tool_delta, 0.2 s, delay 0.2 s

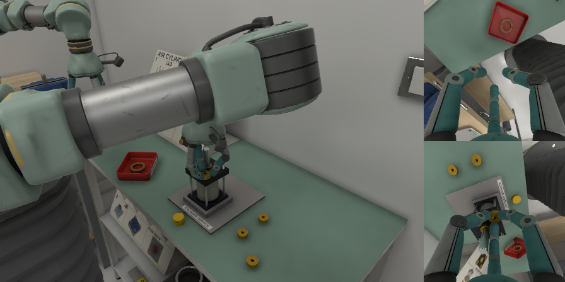R -26 425 596, 0 100 0, -99 0 11, 18, tips 0 -17 147, 15 8 147, -15 8 147. L -347 347 823, 0 100 -1, 70 0 -71, 34, tips 0 25 146, 21 -13 147, -22 -13 147. Base. Camera 566, -1 50 86, 100 3 0

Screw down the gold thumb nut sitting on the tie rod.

R500499503500500501523t500489500i509508501m488505500 L501500500t500500501i500500500m500500500 B500500500
